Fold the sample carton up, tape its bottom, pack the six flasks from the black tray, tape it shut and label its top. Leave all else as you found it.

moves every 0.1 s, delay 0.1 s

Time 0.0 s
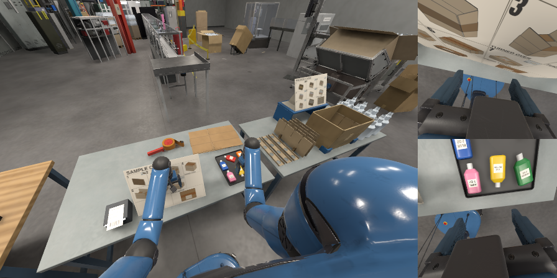C544 R554686374500600500591500541094e546650297 L446687343500600500591500541094e445644265 E476544

hold
R490493499507500503500 L490494495506500503500
R473482497518501507500 L474484487515499508500
R463473494525502510500 L462476480522498511500
R460469492527502511500 L457472476524498512500
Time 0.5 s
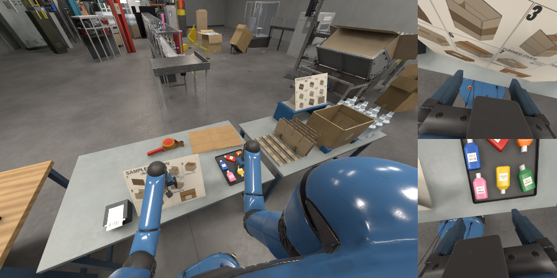C544 R544679372491597522592499539094e544654285 L436681338490598520591501542094e443650251 E476544

R460469492528502511500 L456471475525498512500
R460470494528502511500 L456471477525498513500
R462471496527502511500 L457471479524498513500
R464471496525501511500 L457470479524498513500
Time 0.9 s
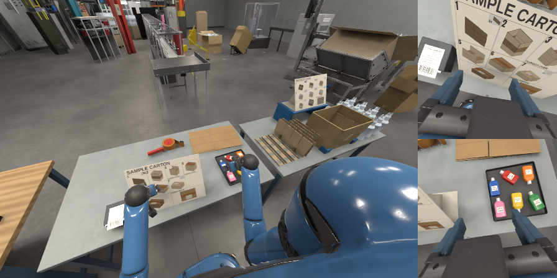C544 R527666370479577560593498536094e543657264 L417668329473580553589501545094e443656227 E476544

R466471495524501510500 L457469477525498513500
R468472493524501510500 L458469476525498513500
R470473493523501509500 L460469476524498513500
R471474493522501509500 L461469477523498512500
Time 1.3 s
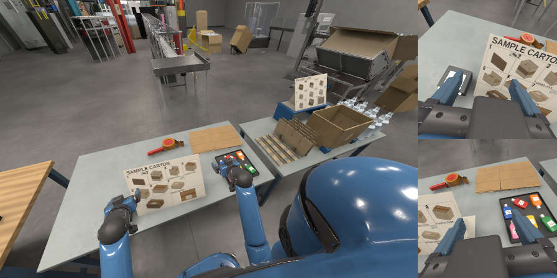C544 R513654367471548583594499533094e547655247 L399655319459550576588500547094e450655205 E476544

R478481495516501507500 L472478483517498509500
R490492499507500503500 L487490493508499505500
hold
R500501501 L499501501
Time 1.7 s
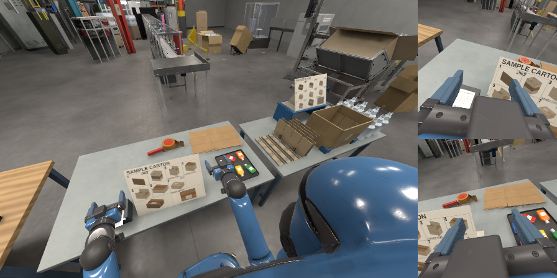C544 R507649366469534589595500533094e550654242 L391649314455534582588500548094e455654200 E476544

hold
B501499498
B502497494
B504494487
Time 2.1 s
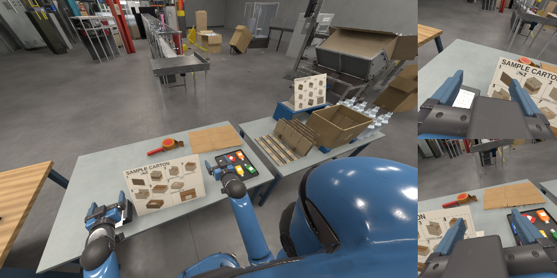C544 R507649366469534589594500533094e550654243 L391649314454534582588500548094e455654200 E476544

B505491480
B507487474
B509484468
B512482461
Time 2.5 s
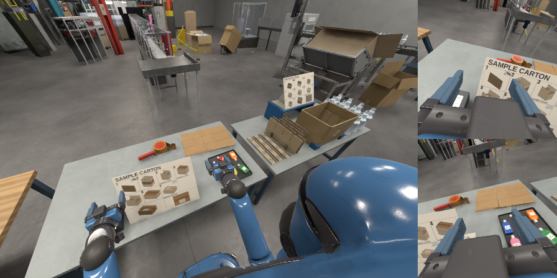C544 R507649366469534589594500533094e550654242 L391649314455534582588500548094e455654200 E476544

B513479455
B514476450
B515473445
B516471440
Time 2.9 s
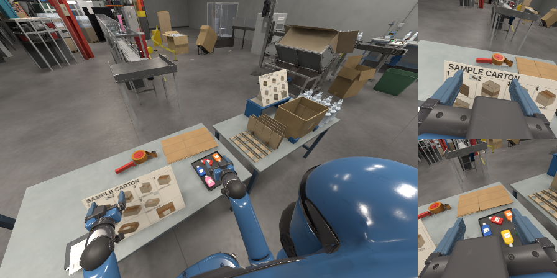C544 R507649366469534589594500533094e550654242 L391649314455534582587500548094e456654200 E476544

B517469436
B518467432
B519465428
B520464425
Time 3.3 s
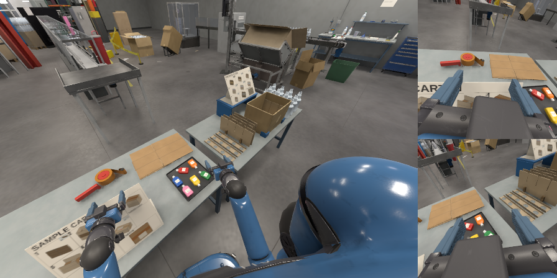C544 R507649366469534589594500533094e550654242 L391649314454534582587500548094e455654200 E476544

B521462422
B521461420
B521460419
B521460417
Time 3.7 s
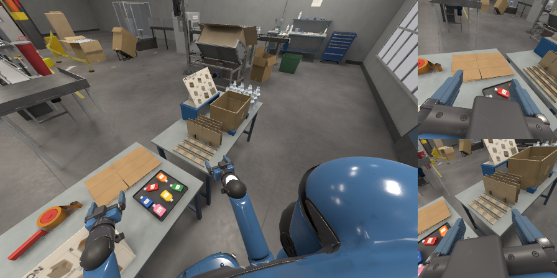C544 R507649366469535589594500533094e550654242 L391649314454534582587500548094e455654199 E476544

B522460417
B522460417
B522459417
B521460418
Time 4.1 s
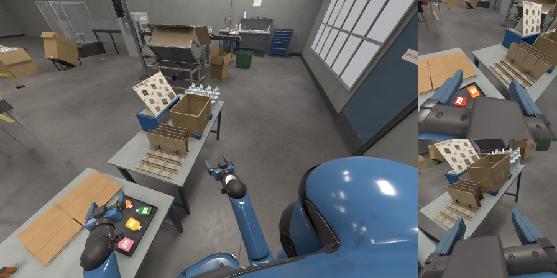C544 R507649366469535589594500533094e550654242 L391649314454534582587500548094e456654200 E476544

B521461420
B520462422
B520463424
B519465428
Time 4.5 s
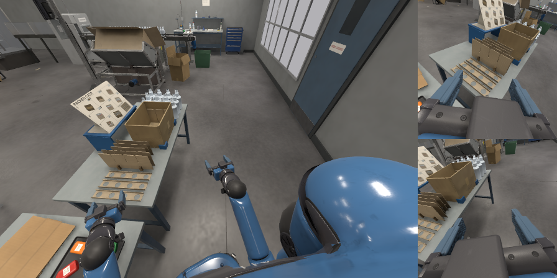C544 R507649366469535589594500533094e550654242 L391649314454534582587500548094e455654199 E476544

R500499499 B519467431
B518469435
B516471439
B515473444
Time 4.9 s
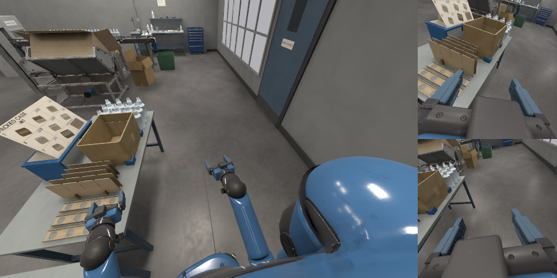C544 R507649366469535589594500533094e550654242 L391649314454534582587500549094e455654199 E476544

B514476449
B513479455
B511481461
B510484467
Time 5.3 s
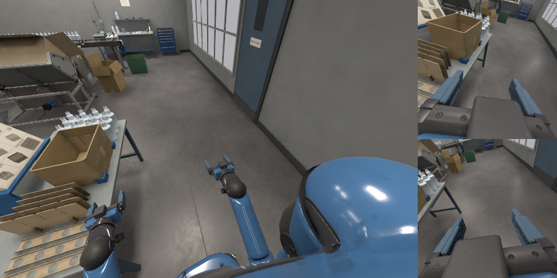C544 R507649366469534589594500533094e549654242 L391649314454534582587500549094e455654199 E476544

B508487472
B506490479
B504493485
B502496492
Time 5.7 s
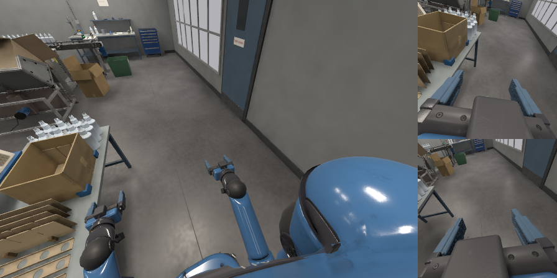C544 R507649366469535589594500533094e549654242 L391649314454534582587500549094e455654199 E476544

hold
hold
hold
hold
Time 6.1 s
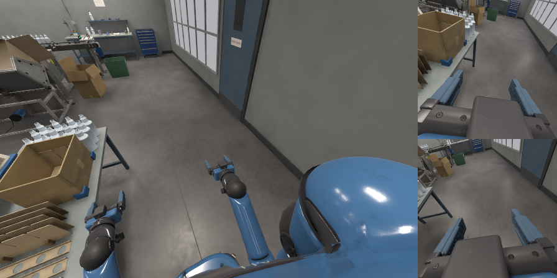C544 R507649366469534589594500533094e550654242 L391649314454534582587500548094e455654200 E476544

hold
hold
hold
hold
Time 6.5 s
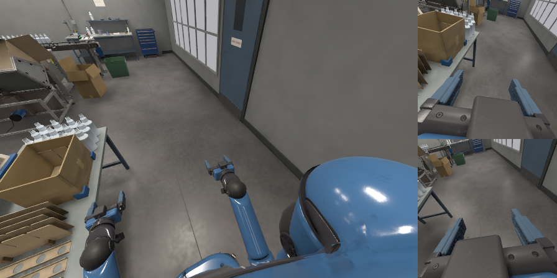C544 R507649366469534589594500533094e550654242 L391649314454534582587500548094e455654200 E476544

E501500
E516497
E545493
E578487
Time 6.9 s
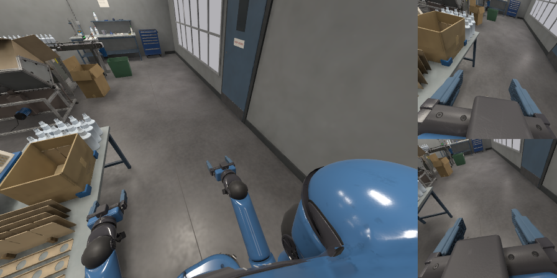C543 R516649365475534591596500527094e551654239 L397649321460534585590500543094e453654202 E480543

E603483
E610482
E597484
E566490
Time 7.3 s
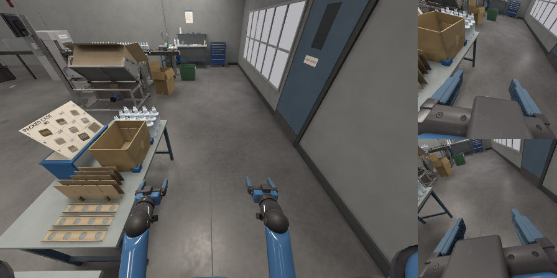C539 R572651343516534592598500482094e549656215 L446651355500534594600500500094e446656224 E505539

hold
hold
hold
hold
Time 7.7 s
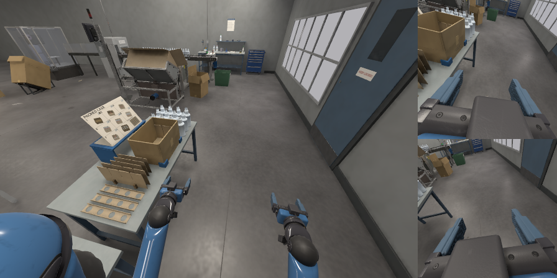C538 R586651334527534590596500471094e547656208 L462651360512534593599500488094e446656230 E512538

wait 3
B501500500
B503500500
B505500500
B507500500
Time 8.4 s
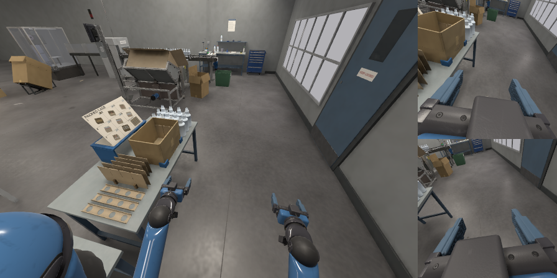C538 R586651334527534590596500471094e547656209 L462651360512534593599500487094e446656230 E512538

B509500500
B512500500
B514500501
B516500501
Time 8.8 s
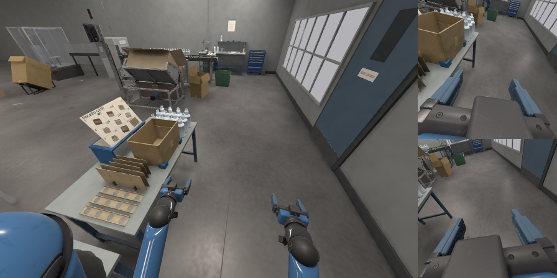C538 R586651334527534590596500471094e547656209 L462651360512534593599500487094e446656230 E512538

B519500501
B521501500
B523501500
B524500501
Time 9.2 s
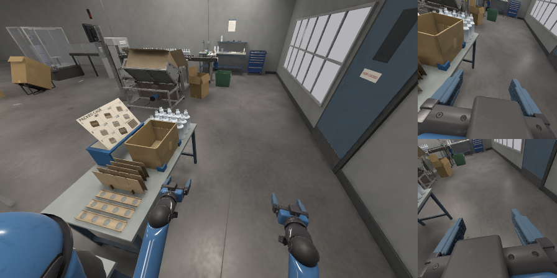C538 R586651334527534590596500471094e547656209 L462651360512534593599500487094e446656230 E512538

B526500501
B528500501
B531500501
B532500501
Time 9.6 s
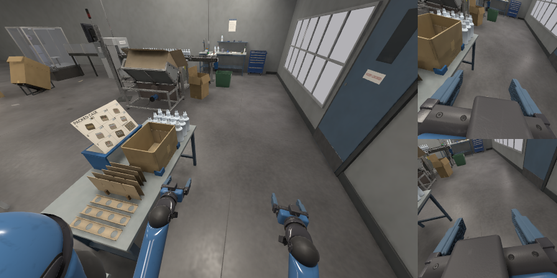C538 R586651334527534590596500471094e547656209 L462651360512534593599500487094e446656230 E512538

B534501501
B535501501
B537500501
B538500501
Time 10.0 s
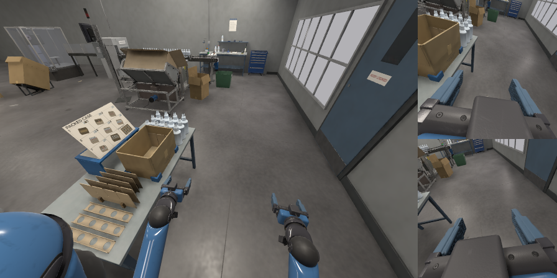C538 R586651334527534590596500471094e547656208 L462651360512534593599500487094e446656230 E512538

B539500501
B540501501
B541501501
B543500501
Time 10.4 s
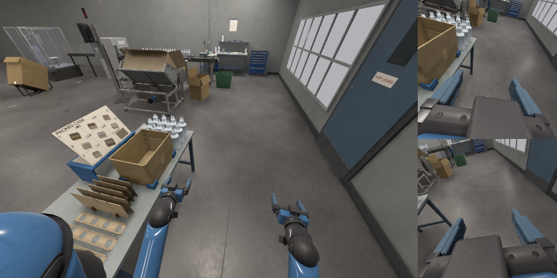C538 R586651334527534590596500471094e547656208 L462651360512534593599500487094e445656230 E512538

B544500502
B544501502
B544501501
B545500501
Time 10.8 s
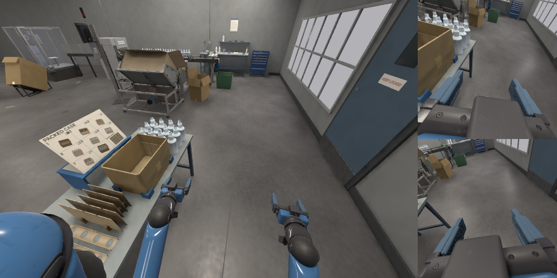C538 R586651333527534590596500471094e547656208 L462651360512534593599500487094e445656230 E512538

B545500501
B546500501
B546501501
B546501502
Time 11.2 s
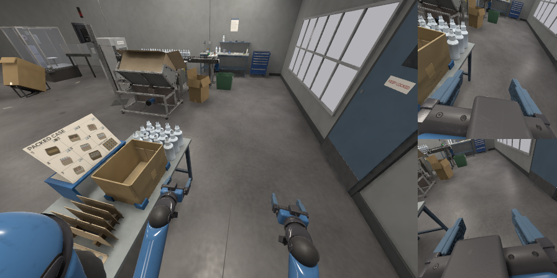C538 R586651334527534590596500471094e547656209 L462651360512534593599500487094e445656230 E512538

B546500502
B546500501
B545501501
B544501501
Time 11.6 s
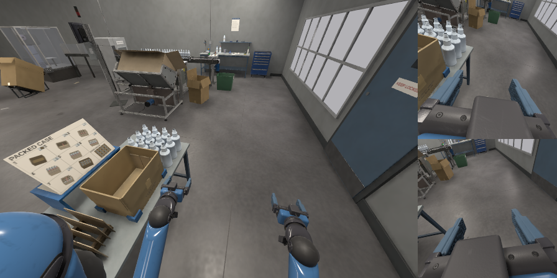C538 R586651334527534590596500471094e547656208 L462651360512534593599500487094e445656230 E512538

B544500501
B543500501
B543501502
B542501502
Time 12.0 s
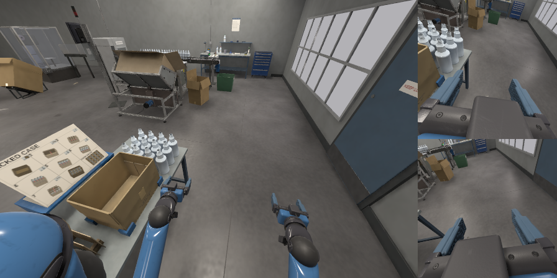C538 R586651334527534590596500471094e547656208 L462651360512534593599500487094e445656230 E512538

B541500501
B539500501
B538500501
B537500501
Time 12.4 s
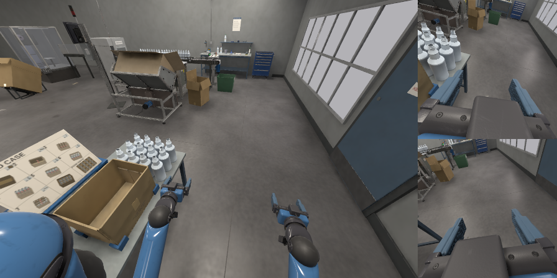C538 R586651333527534590596500471094e547656208 L462651360512534593599500487094e446656230 E512538

B535501501
B534501501
B533500501
B531500501
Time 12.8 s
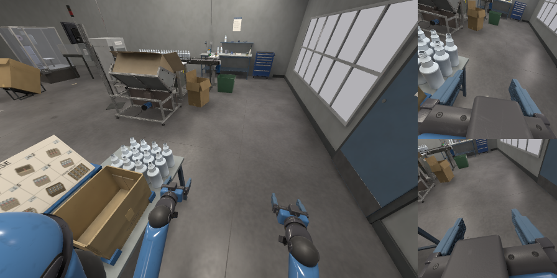C538 R586651334527534590596500471094e547656208 L462651360512534593599500487094e446656230 E512538

B529501501
B527500501
B525500501
B523500500
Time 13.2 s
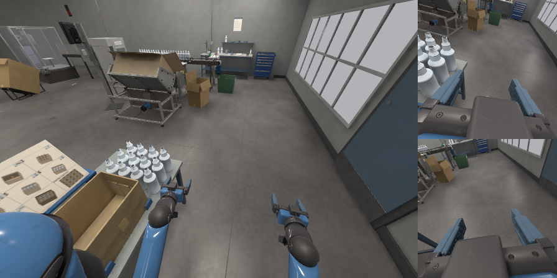C538 R586651333527535590596500471094e547656208 L462651360512534593599500487094e446656230 E512538

B521500500
B519500501
B517501501
B515500500
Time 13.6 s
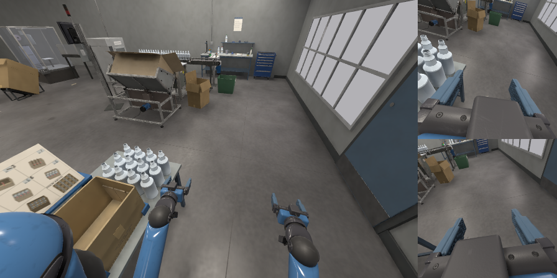C538 R586651333527534590596500471094e547656208 L462651360512534593599500487094e445656230 E512538

B512500500
B510500500
B508500500
B506500500
